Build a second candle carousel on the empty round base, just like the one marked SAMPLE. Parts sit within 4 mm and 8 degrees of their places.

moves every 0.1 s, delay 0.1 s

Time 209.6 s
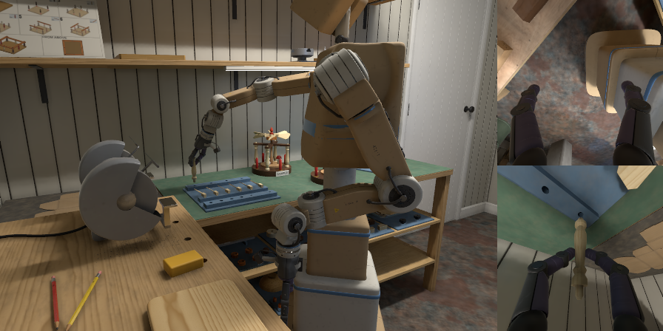C514 R439587618456587524453500412012t500486646i500514647e520506607 L523640437500600500523500597126t500575646i500426647e587562434

R501498499
hold
hold
hold
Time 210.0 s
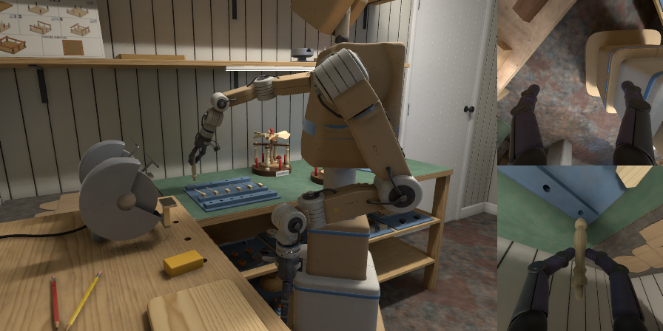C514 R439587618456587524453500412012t500486646i500514647e520506607 L523640437500600500523500597126t500575646i500426647e587562434

R506491498
R512483495500499500500e507486513
R520472491500497500500e513477522
R526464486500495500500 Le498501499
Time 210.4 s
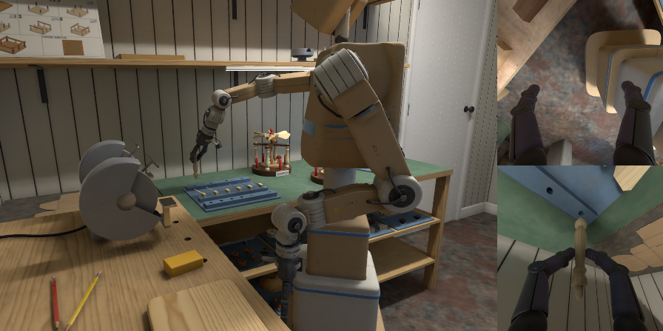C514 R443581616455586523454500411011t500486646i500514647e524500613 L523640437500600500523500597126t500575646i500426647e587562434

R529460481500492500500
R529458478500491499500
R528459475500491499500
R525462474500492499500
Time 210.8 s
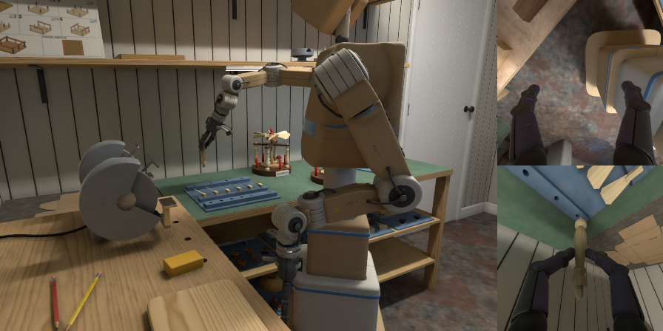C514 R454565608453586518465500406011t500486646i500514647e532490621 L524640437500600500523500597126t500575646i500426647e586562435

R520469476
R515477481
R508488489
hold
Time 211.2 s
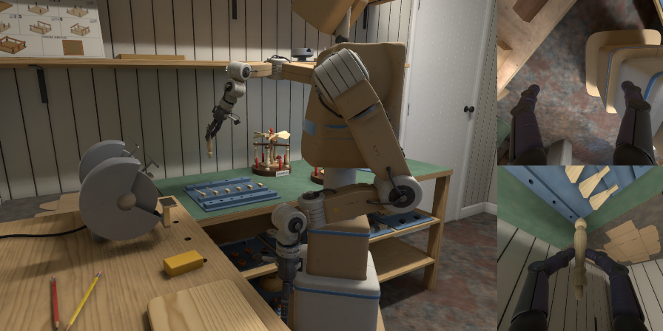C514 R460556600452586516469500405011t500486646i500514647e533485622 L523640437500600500523500597126t500575646i500426647e586562434

hold
hold
hold
B498498499
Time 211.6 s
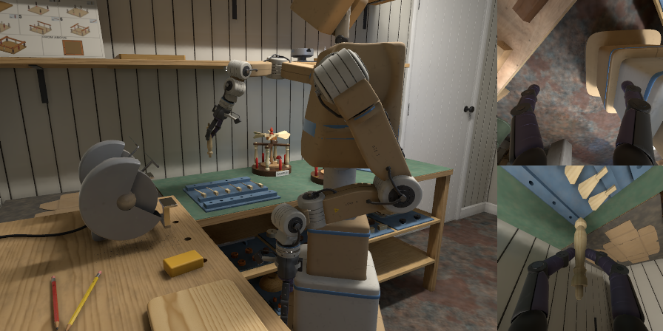C514 R460556600453587516468500405011t500486646i500514647e533485622 L523640437500600500523500597126t500575646i500426647e586562434

B494494497
B489489494
B485485492
B480480490
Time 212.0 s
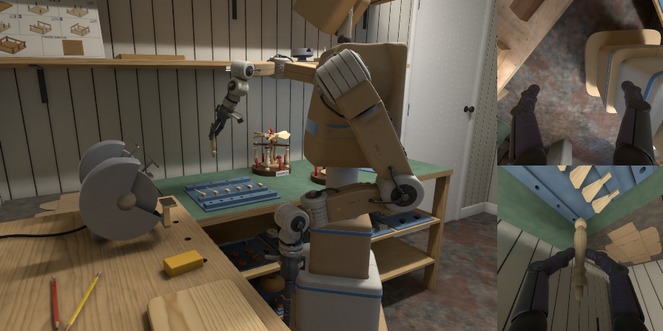C514 R466556605453587517467500406011t500486646i500514647e540485625 L527640440500600500525500597126t500575646i500426647e590562437

B475476487
B472472485
B468468483
B464465481
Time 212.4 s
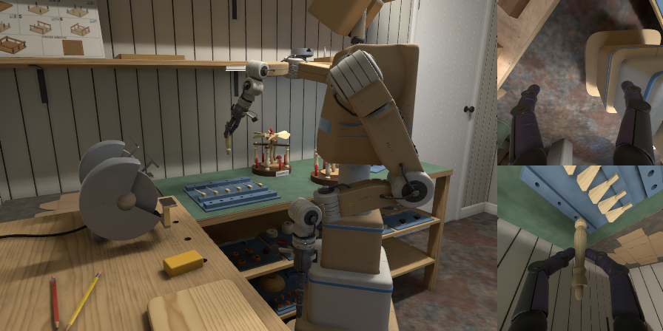C514 R484556617454587519463500407011t500486646i500514647e559485635 L538640451500600500529500596126t500575646i500426647e601562445

B461462479
B459460478
B457458478
B455456477
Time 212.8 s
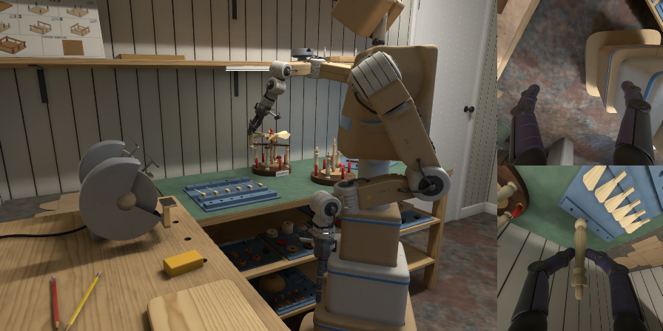C514 R512556634455587521458500409011t500486646i500514647e587485647 L556640465500600500534500594126t500575646i500426647e618562455

B453455476
B453455475
B451453474
B452453475
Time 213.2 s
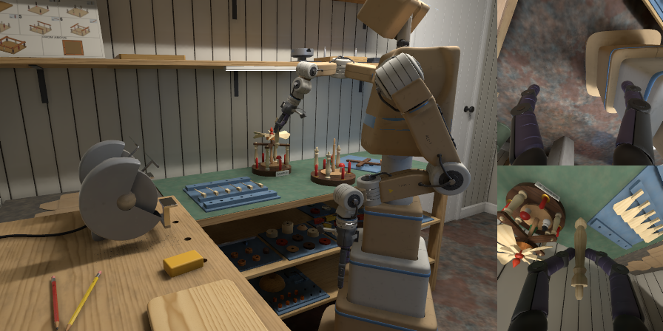C514 R545556652457587525451500413011t500486646i500514647e621485659 L577640479500600500541500591126t500575646i500426647e638562465

B453455476
B454456476
B456458477
B458459478
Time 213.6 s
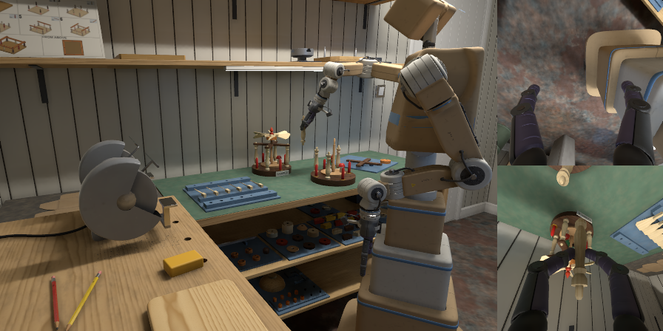C514 R579556666458587527445500416011t500486646i500514647e655485668 L598640492500600500547500588126t500575646i500426647e659562474

B461462479
B464464481
B467467483
B471471485
